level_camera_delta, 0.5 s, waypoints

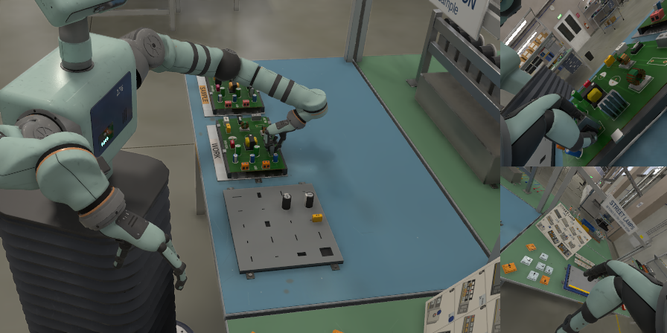R -123 618 562, 0 100 0, 96 0 -27, 81, tips 13 -10 103, 18 89 104, 3 90 105. L 110 1003 1438, -11 99 0, 98 10 16, 6, tips 13 -25 104, 13 -51 105, 5 -37 55. Base. Camera 1040, 2 60 80, 100 -4 0

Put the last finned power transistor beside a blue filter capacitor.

R500500500 L500502501500498500494t500494499i501505499m500500501 B500500500
